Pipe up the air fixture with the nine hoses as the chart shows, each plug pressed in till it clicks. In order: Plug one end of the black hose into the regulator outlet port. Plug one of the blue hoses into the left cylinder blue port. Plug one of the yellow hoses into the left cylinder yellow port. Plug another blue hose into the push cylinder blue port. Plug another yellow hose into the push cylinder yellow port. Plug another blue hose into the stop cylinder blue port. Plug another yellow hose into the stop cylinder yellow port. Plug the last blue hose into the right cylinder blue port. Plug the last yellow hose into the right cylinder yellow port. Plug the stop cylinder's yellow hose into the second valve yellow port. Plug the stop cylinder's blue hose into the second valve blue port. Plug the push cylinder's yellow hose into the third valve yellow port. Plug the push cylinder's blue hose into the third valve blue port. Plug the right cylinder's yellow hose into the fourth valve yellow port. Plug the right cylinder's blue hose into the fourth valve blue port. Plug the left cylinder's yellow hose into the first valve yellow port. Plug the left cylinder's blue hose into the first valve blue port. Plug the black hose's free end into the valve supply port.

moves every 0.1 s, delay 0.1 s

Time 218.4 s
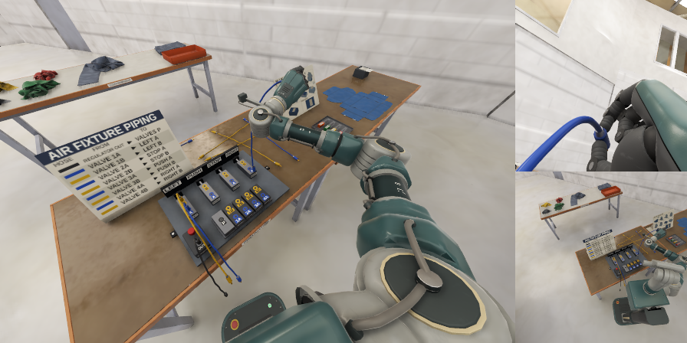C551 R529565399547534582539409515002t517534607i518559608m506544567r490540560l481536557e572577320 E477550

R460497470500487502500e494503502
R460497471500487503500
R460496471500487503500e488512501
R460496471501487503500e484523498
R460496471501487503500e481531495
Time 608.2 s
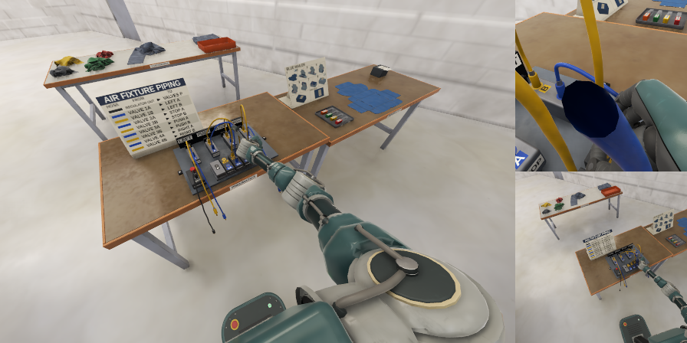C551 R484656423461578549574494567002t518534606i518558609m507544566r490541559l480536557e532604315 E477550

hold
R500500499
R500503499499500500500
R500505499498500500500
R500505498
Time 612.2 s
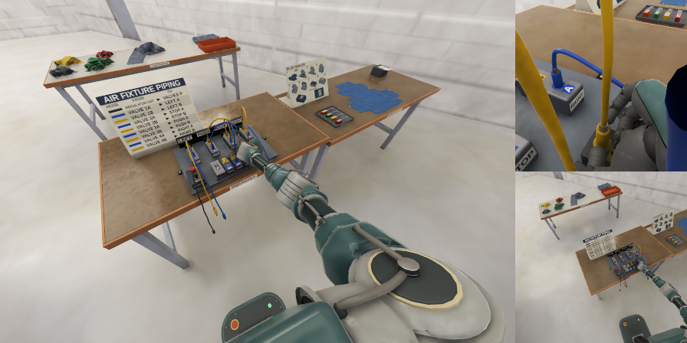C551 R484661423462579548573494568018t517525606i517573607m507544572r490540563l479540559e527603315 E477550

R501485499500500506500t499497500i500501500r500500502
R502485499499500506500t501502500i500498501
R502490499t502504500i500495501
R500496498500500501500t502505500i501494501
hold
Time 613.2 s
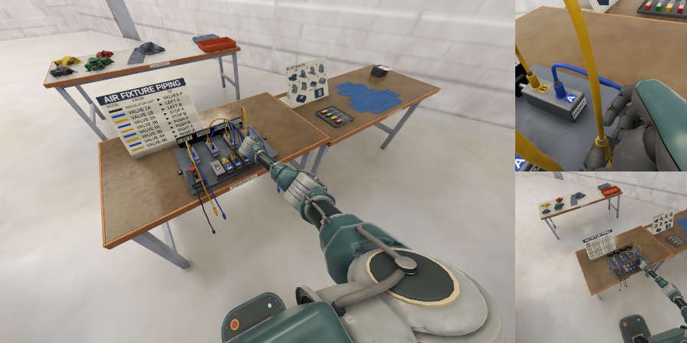C551 R485656423456576547574501567015t517526607i517568608m507544575r490540566l478539560e533605314 E477550

hold
hold
hold
hold
hold
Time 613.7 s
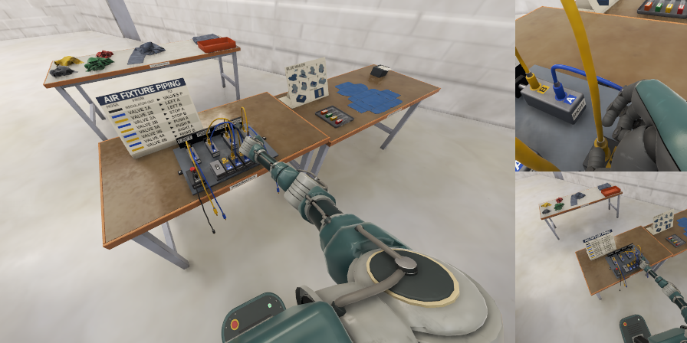C551 R485655423456576547574501567014t517526607i517568607m507544575r490540566l478539560e533605314 E477550

hold
hold
hold
R498499499t500505500i500496501
R496498499501500499500
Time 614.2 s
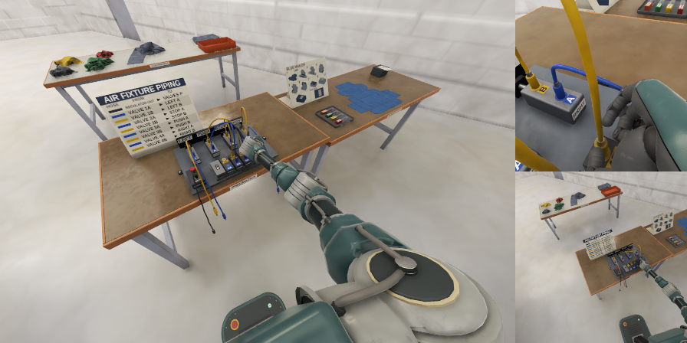C551 R485655423456576547574501567014t517526607i517567607m507544575r490540566l478539560e533605314 E477550

Ri501495500
Ri501494500
Rt501501500i501495500
Rt500502500i500495500
Rt500498500i500495500
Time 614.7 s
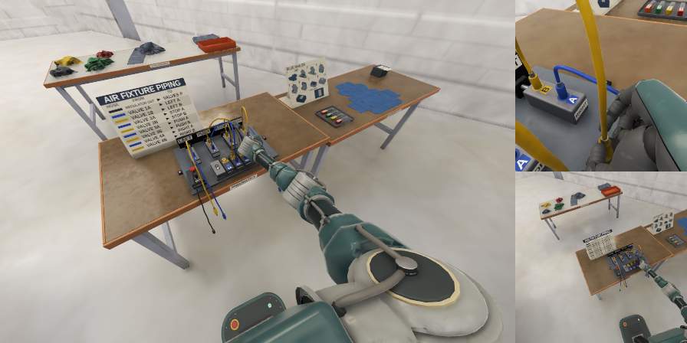C551 R484655423457576548574500567005t517531607i518559608m507544575r490540566l478539560e532604315 E477550

Ri501495500
Ri501495500
Ri501495499
Rt501506498i501496497m500500499l501500499
Rt501513494i502491493m500500497r500501498l501500497
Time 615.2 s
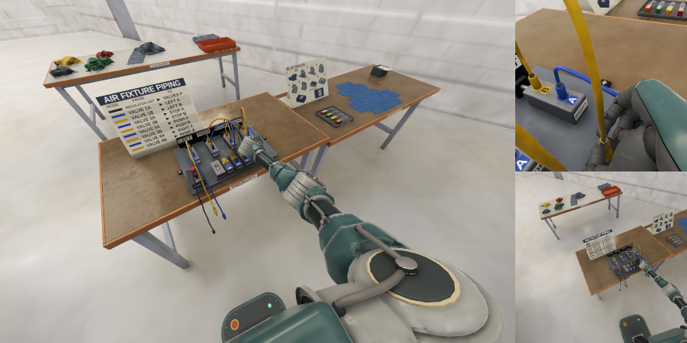C551 R484655423457576548574500567004t517529607i519553608m507544575r490540566l478539560e532604314 E477550

Rt501514494i502489493r500500497
Rt501513494i503488493m500500497l501500497
Rt501513494i503488493m500500497r500500497l500500497
Rt501517491i503485490m500500497r500500497
R502503497t502520488i504483487m500500497r500500497l500500498
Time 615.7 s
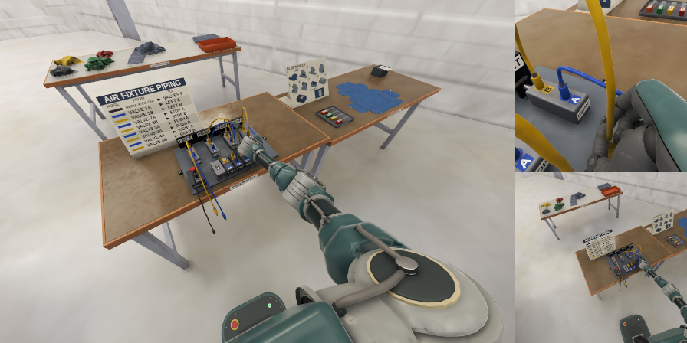C551 R484655423456576548574500568000t519538605i520547605m507544570r491540562l479539556e532604314 E477550

R502507498t503523485i505481484m500500497r499500497l500501498
R502510498t503524483i505480481m500500497l500501498
R502512498m500500497r500501498l500501498
R502515498m500500497r500501498l500501498
R502517498m500501498
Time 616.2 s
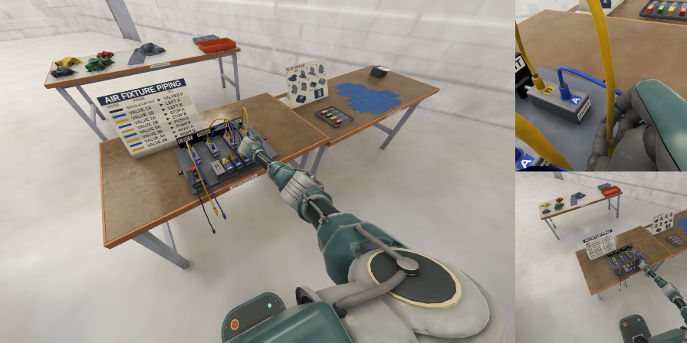C551 R483655425456576548573499568000t519538605i520547606m507544565r490540558l478541552e531604316 E477550

R503518497m500501498r500501499l500501499
R503516497r500502499
R504516496
R504518495
R504519495
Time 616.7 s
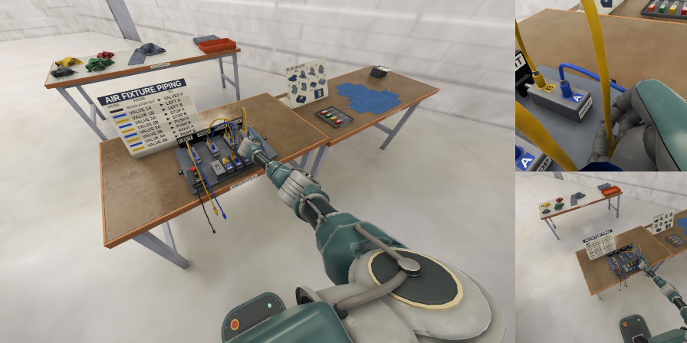C551 R483657426456575549573499568000t519538605i520548606m507545563r490542556l478542551e528603317 E477550

R504520496r499501500
hold
hold
hold
Rt503524482
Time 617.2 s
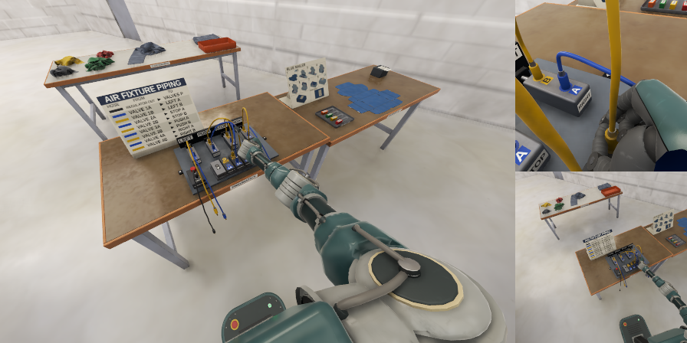C551 R483660425456576548573500568000t519539606i520547607m507545562r490543556l478542551e527603315 E477550

hold
R505504495
R505502494t502519488i504485486m500500502r500499501l500499501
R505499494t500504496i500502496m499500504r500499502
R505498494t499491500i498517500m499499510r501497506l501498505
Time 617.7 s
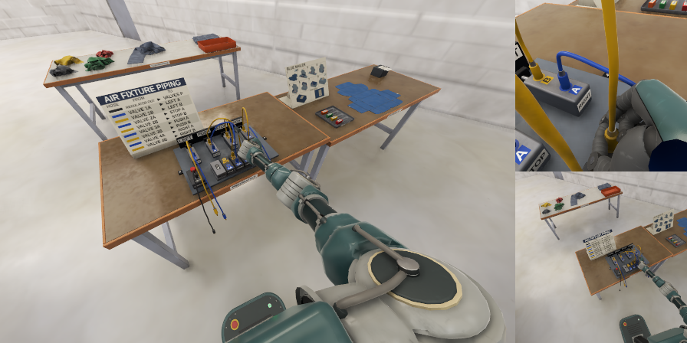C551 R483660424456576548573500568000t519539606i520548607m507545563r490542557l478541552e528604314 E477550

Rt498488501i497520501m500498511r500498508l501498507
R506498496t498487502i497519500m500499511r500499506
R502497497t499491502i499509500m500500504r500501503l500500504
R502496494t500497500i500502500r500500502
R507495489
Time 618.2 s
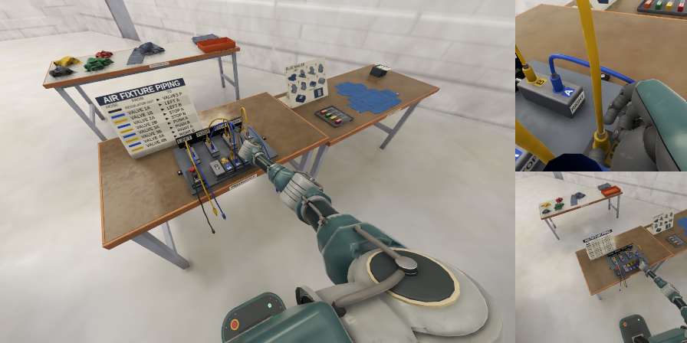C551 R484659423457576548574500568017t517525607i517571607m506544575r490541565l478539559e530605314 E477550

R516487481t500501499i500498500
R523477471
R525473463e552510484
R524474460
R522477459
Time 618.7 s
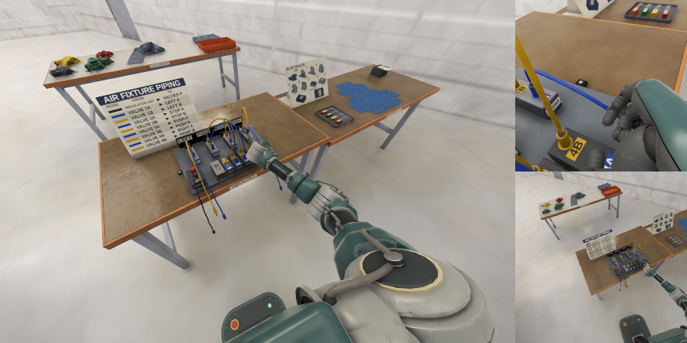C551 R494650409457576548574500567016t517525606i517569607m506544575r490540566l478539560e550611308 E477550

R522479459
R524480459499500499500e541495482
R526483459497501499500e540491484
R530490464494502497500e535489487
R534500469490502493500e529488490
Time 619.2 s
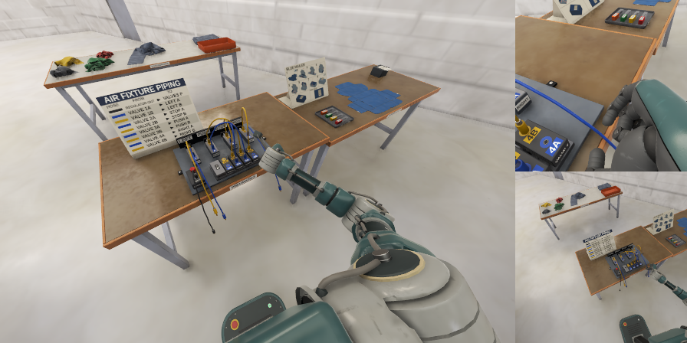C551 R508640388458578546575501566016t517525606i517569607m506543575r490540566l478539560e573610298 E477550

R535509477488503491500e522487494
R534515484486504490500
R534518487485504490500
R533519487485504490500
R531527487487504491500
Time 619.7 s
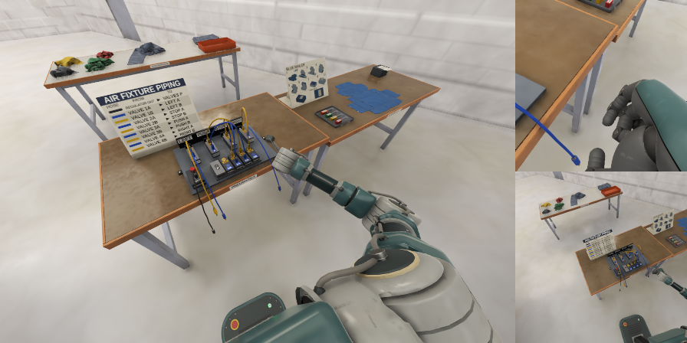C551 R528647377475593528579503561016t517525606i517569607m506543575r490540566l478539560e584605295 E477550

R526536487489503492500
R518544489493502495500
R509548491497501497500e496510493
R505549493
R503550493
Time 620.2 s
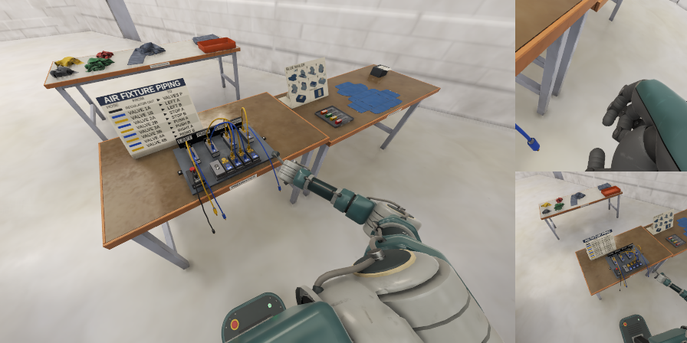C551 R539670372486598515582503558016t517525606i517569607m506543575r490540566l478539560e584607292 E477550

R502551495
R500550499
R497549504500500500500e474515502
R493547508e469514507
R494531507
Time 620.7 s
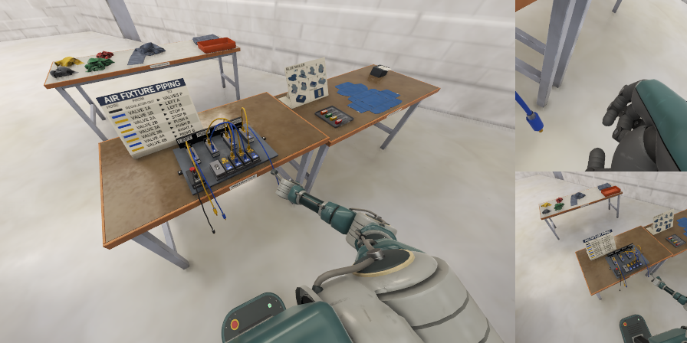C551 R539698372486598515582503558016t517525606i517569607m506543575r490540566l478539560e574616289 E477550

R497511502
hold
hold
hold
hold
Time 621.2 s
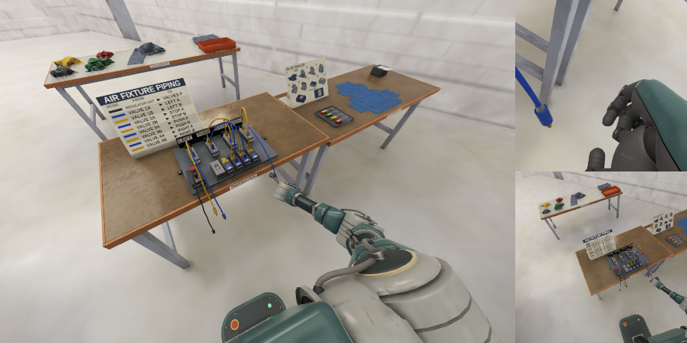C551 R538703374486598515582503558016t517525606i517569607m506543575r490540566l478539560e569618291 E477550

R499499500
R499499500
R499499500
hold
hold
R492506514502500500500
